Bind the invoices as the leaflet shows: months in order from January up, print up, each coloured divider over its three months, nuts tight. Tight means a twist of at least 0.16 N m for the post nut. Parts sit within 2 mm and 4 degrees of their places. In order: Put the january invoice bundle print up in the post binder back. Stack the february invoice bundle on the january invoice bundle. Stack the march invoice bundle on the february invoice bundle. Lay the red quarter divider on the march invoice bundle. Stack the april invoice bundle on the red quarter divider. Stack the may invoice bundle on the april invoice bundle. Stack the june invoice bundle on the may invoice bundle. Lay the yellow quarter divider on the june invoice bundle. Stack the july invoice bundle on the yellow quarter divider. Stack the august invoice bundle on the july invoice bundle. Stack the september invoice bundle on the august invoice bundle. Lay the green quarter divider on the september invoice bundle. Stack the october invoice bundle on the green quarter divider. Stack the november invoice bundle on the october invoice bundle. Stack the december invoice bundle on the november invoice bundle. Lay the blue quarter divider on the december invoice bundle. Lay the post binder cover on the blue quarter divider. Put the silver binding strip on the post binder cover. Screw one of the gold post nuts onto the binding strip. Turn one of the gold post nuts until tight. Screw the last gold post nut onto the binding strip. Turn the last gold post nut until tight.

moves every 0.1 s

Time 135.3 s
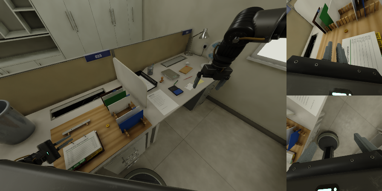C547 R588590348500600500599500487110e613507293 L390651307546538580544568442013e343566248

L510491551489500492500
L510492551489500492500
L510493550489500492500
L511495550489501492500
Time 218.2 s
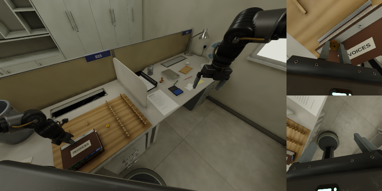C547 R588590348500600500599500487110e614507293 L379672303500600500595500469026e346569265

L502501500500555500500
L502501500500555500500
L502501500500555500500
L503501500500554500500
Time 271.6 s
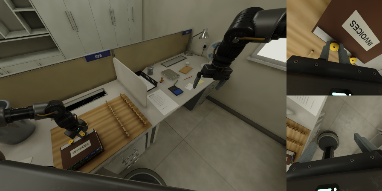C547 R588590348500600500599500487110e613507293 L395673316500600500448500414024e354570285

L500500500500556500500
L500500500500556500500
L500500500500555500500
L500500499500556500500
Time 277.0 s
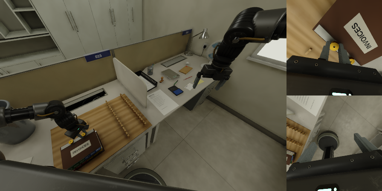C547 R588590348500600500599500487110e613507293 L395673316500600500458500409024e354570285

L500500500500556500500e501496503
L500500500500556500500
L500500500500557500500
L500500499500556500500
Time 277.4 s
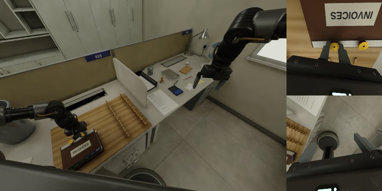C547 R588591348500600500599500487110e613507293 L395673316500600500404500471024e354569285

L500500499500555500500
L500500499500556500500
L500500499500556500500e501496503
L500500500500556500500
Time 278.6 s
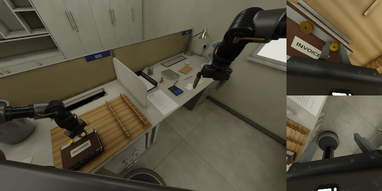C547 R588590348500600500599500487110e613507293 L395673316500600500549500587024e354567287

hold
L499499500500500500500
hold
hold
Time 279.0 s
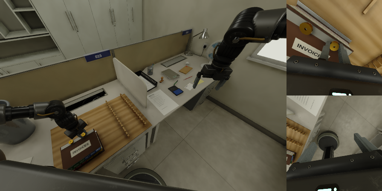C547 R588590348500600500599500487110e613507293 L395673316500600500550500586024e354567287

L499499500500478500511
L499499500500457500500
L500500500500448500500
L501500500500448500500
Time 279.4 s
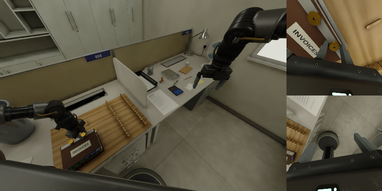C547 R588590348500600500599500487110e614507293 L394673316500600500503500600035e354568286

L500500500500448500500
L500499500500449501500
L500500500500449501500e501500502
L501500500500449500500
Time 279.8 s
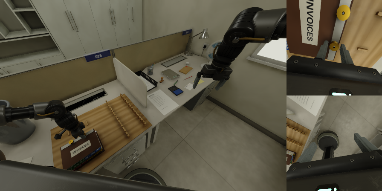C547 R588590348500600500599500487110e613507293 L394673316500600500432500574035e354568286

L500500500500448500500
L500500499500448500500
L500500500501449500500
L500500500500450500500
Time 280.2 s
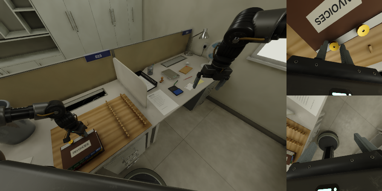C547 R588590348500600500599500487110e614507293 L394673316500600500400500506035e354569285

L500500500500449500500e500499501
L500500500500449500500
L501499500500448500500
L500500499500448500500
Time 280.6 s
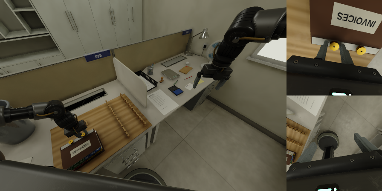C547 R588590348500600500599500487110e613507293 L394672316500600500424500435035e354569285

L500500500500449500500
L500500500500456500465
L500499500500492500500
L500500500500531500500e502498503
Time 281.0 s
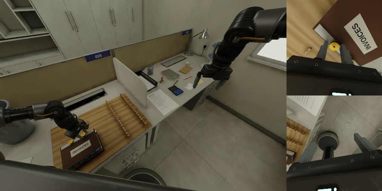C547 R588590348500600500599500487110e613507293 L395672316500600500470501405035e354570284

L500500500500550500500
L500500499500554500500
L500500499500554500500
L500500499500549500500
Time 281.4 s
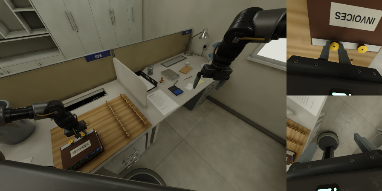C547 R588590348500600500599500487110e613507293 L394673316500600500414500448024e354569285

L500500499500531500500
L500500499500513501500
hold
hold
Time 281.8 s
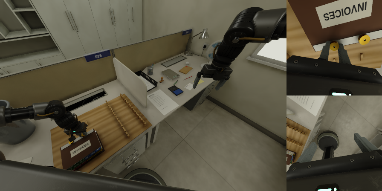C547 R588590348500600500599500487110e613507293 L395673316500600500401500483025e354569285

L500500500500517500500
L500500500500531500500e500496502
L500500500500524500500
hold
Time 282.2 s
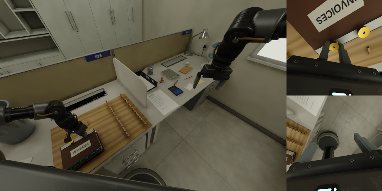C547 R588590348500600500599500487110e613507293 L395673316500600500401500511026e354569286

hold
hold
L500500500500515500500
L500500500500530500500
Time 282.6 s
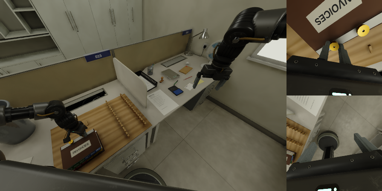C547 R588590348500600500599500487110e613507293 L395673316500600500402500521026e354569286

L500500500500535500500
L500500500500532500500
L500500500500521500500
hold
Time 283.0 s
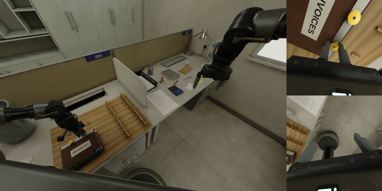C547 R588590348500600500599500487110e613507293 L395673316500600500419500559025e354569286

hold
hold
L500500500500501500521
hold
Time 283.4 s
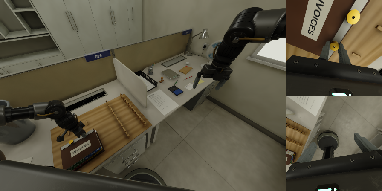C547 R588590348500600500599500487110e613507293 L395673316500600500420500560032e354569286

hold
hold
hold
hold
L500494499
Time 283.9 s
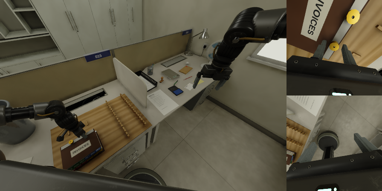C547 R588590348500600500599500487110e613507293 L395673316500600500421500561046e354569286

L499486499
L499477498
L498470496
L497467494
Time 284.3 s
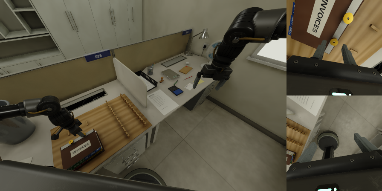C547 R588590348500600500599500487110e613507293 L394662315500600500421500561046e352565283

L497467492
L496468492
L495472491
L497480493
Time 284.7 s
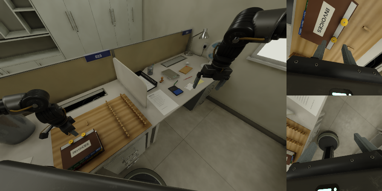C547 R588590348500600500599500487110e613507293 L392649311500600501421500561046e348559276

L499491497
hold
hold
hold
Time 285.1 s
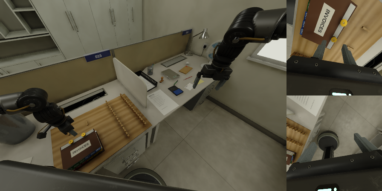C547 R588590348500600500599500487110e613507293 L392648311500600500421500561046e348558275

hold
hold
hold
hold
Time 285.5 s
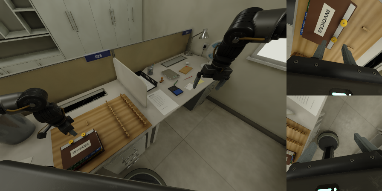C547 R588590348500600500599500487110e613507293 L392648311500600500421500561046e348558276

hold
hold
hold
hold
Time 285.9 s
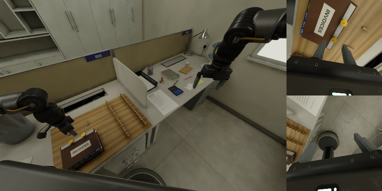C547 R588590348500600500599500487110e613507293 L392648311500600500421500561046e348558275

done
